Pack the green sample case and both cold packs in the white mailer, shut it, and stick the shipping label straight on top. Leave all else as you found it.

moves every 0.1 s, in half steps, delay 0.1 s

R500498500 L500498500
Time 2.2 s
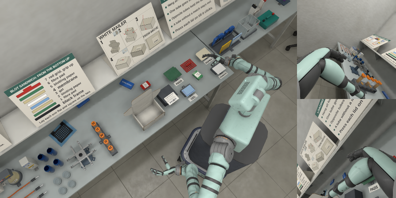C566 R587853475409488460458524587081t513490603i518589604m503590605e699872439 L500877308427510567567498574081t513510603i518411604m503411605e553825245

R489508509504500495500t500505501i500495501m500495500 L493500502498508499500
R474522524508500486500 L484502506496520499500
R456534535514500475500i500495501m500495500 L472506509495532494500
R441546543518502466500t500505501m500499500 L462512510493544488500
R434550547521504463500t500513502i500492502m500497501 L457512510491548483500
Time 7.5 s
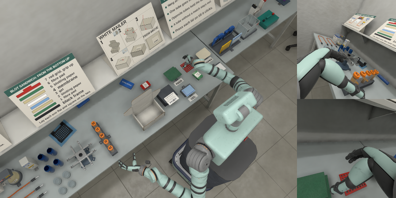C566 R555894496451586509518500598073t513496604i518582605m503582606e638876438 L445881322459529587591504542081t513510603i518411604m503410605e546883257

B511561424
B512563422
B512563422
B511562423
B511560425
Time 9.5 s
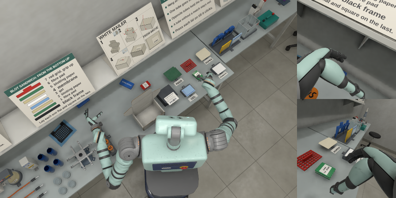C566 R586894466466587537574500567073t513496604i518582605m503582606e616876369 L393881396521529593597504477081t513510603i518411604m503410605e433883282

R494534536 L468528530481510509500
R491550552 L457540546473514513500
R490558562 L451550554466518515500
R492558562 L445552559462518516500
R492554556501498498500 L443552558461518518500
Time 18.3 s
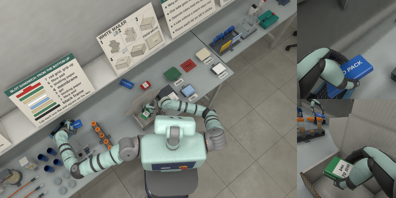C566 R480906398468586460420498560045t512510604i517567605m504568605e585876384 L355904378532593520542505409051t514489604i517425606m503426605e391842293

R501558496
R502558499
R502552499
R502540499
R502526499
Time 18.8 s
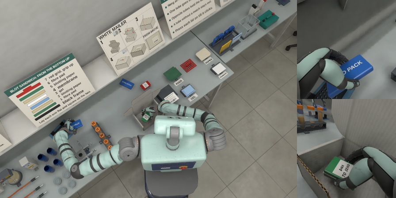C566 R480922398468586459420498559045t512510604i517567605m504568605e583880380 L355904378532593519542505409051t514489604i517425606m503426605e391842293

R502514499
R501506498
hold
R502496499
Lt499483497i500508500
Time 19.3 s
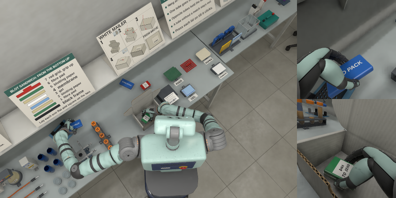C566 R480925398468586459420498559045t512510604i517567605m504568605e583881379 L355904378532593520542505409051t514489604i517425606m503426605e391842293

hold
hold
R502498499t500510499i500494499m500497499 L493480481
R502500499t501500500i500499500m500499500 L482464461502498501500
Rt500499500i500501500m500501500 L475452445502496501500
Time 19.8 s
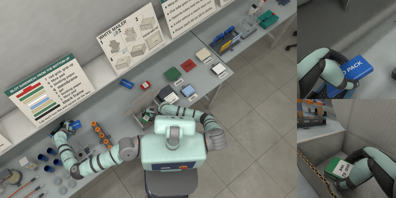C566 R480926398468586459420498560046t512509604i517568605m504568605e583881379 L352901374531593520542505410051t512489604i517426606m503426605e392840291

R501498496t500499500i500502500m500502500 L467442434501496498500
Rt500499500i500502500m500503500 L465436429501496498500
Rt500498500i500503500m500503500 L465434429502496499500e515498471
R502490501t500492500i500508500m500508500 L465436429501496498500e514512479
R502480499t500490500i500510500m500509500 L465438429501496498500e510508486
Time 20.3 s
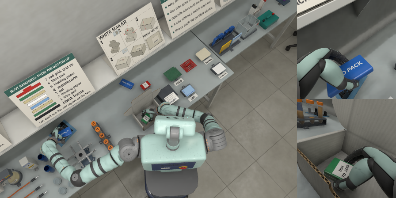C566 R480925398468586459420498560055t512505605i518573605m504573605e583881379 L342884355532592523546506412051t512490604i517426606m503426605e396837282

R503460497 L464438431500496500500e504506495
R506438495t500496500 L465440434500496500500e499510504
R512420493499502502500t500499500 L471448443501496498500e498504508
R519412491501506504500 L479460456
R530416498500514508500e535498496 L490476476
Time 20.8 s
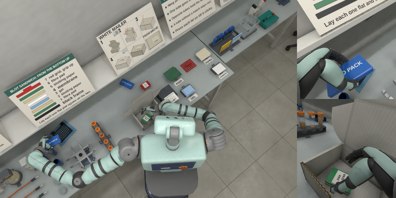C566 R482908397466585461421497562070t512498605i518580605m503580605e588878382 L332870339532592524549506413051t512489604i517426606m503426605e396837281

R540426506500524515500
R547438516499534518500
R550448523500540523500 Lt501482498
R549450531499542525500
R547448539500544523500
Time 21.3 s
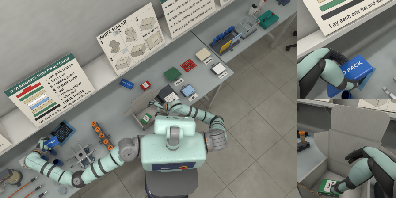C566 R494890402440577476447485583070t512498605i518580605m503580605e600883371 L332870338532592524549506413051t512490605i517426606m503426605e396836282

R545448545500544523500
R544450550501544525500
R544450557501544525500
R546448564501542525500
R546450570501542525500
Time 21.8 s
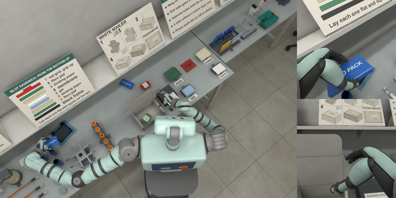C566 R505875418421561505489477597070t512498605i518580605m503580605e599890359 L332870338532592524549506413051t512490605i517426606m503426605e395836282

R547448574499544525500
R546448578499544525500
R541448579501542525500e454504507
R534454568500536521500e476492524
R525464551499526516500e491488531
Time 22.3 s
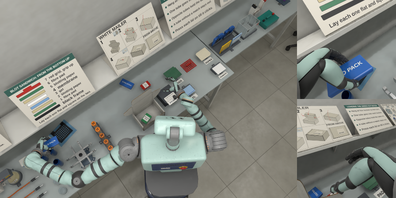C566 R517861439417542536530480593070t512498605i518580605m503580605e590892360 L332870338532592524549505413051t512490605i517426606m503426605e396836282

R514480529500516508500e496492520
R506492508501506502500
hold
hold
hold
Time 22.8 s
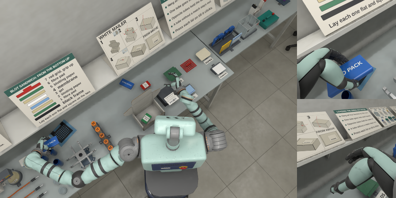C566 R518858443418539542537481591070t512498605i518580605m503580605e589891362 L332870338532592524549505413051t512490605i517426606m503426605e396836282

B502497500
Lt502482497 B506491500
B510485500
B514479500
B518473500
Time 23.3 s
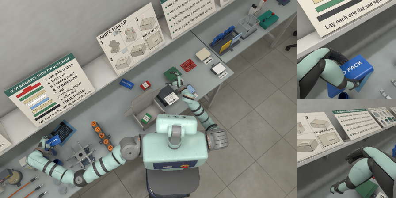C566 R524858447418539542537481591070t512498605i518580605m503580605e596891366 L337870342532592524549506413051t514489605i517425606m503426605e402836286

B522468500
B525463500
B528458500
R503500503 B530454500
B533451500
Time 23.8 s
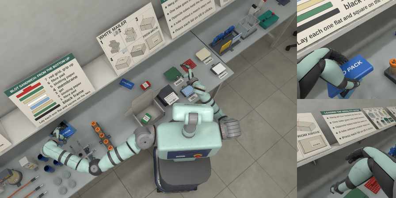C566 R545858463418539542537481591070t512498605i518580605m503580605e616891382 L358870358532592524549506413051t514489605i517425606m503426605e423836302

B535448500
B537446500
B538444500
B539442500
Lt499482497 B539442500
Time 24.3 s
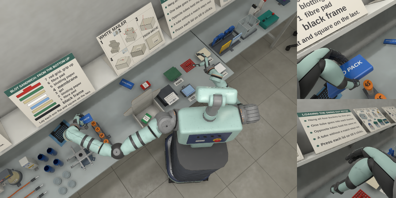C566 R575858485418539542537481591070t512498605i518580605m503580605e646891404 L388870381532592524549505413051t514489605i517425606m503426605e452836324

B538442500
B537443500
B537445500
B536447500
B534450500
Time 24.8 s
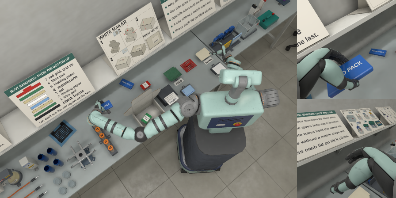C566 R605859508418539542537481591070t512498605i518580605m503580605e676891427 L419870403532592524549506413051t513489605i517425606m503426605e482836347

B531453500
B529457500
B526462500
B522467500
B519471500
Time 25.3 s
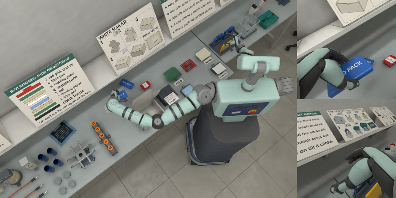C566 R628859525418539542537481591070t512498605i518580605m503580605e698891444 L441869420532592524549505413051t513489605i517425606m503426605e504836364

B515477500
B511483500
B507489500
B504495500
hold
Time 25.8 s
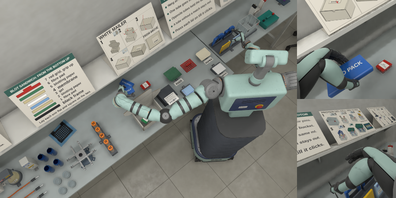C566 R636859531418539542537481591070t512498605i518580605m503580605e706891450 L450869426532592524549506413051t513489605i517425606m503426605e513836370

hold
hold
hold
hold
hold
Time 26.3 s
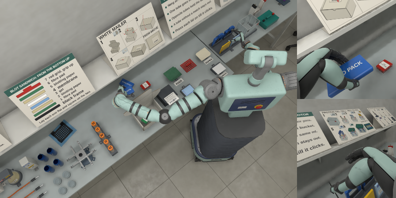C566 R635858531418539542537481591070t512498605i518580605m503580605e706891450 L449870426532592524549506413051t513489605i517425606m503426605e513836369

hold
hold
L498472485502500501500e499502502
L496446470504500501500e498496501
L497428453506502502500e498490501
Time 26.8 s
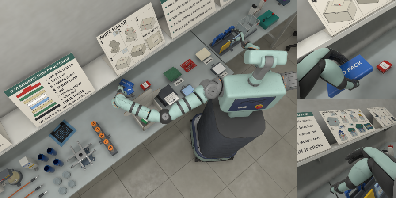C566 R635858531418539542537481591070t512498605i518580605m503580605e706890450 L448864423532591525550507413051t513489605i517425606m503426605e513836369

L502418438508502500500e498488499
L510428422508500500500e505494489
L523444413508500500500e515502477
L539472409506500500500e527516464
L552500409504500499500e539536459
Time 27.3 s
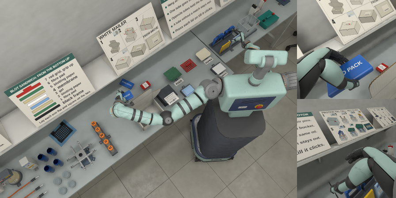C566 R635858531418539542537481591070t512498605i518580605m503580605e707890450 L453849399531589532549514414051t513489605i517425606m503426605e516836364

L561526420504500499500e548550458
L567548434502498499500
L570566452499498498500
L568578468497498497500
L563586485497496497500e564574494
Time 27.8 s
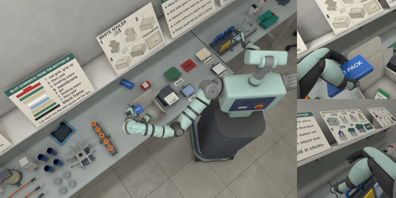C566 R635858531418539542537481591070t512498605i518580605m503580605e706891450 L469864385531589534552514415051t513489605i517425606m503426605e534853353

L558592502497496497500
L548596520495496496500
L538594532495496496500
L526590545495496496500
L517584555492494498500
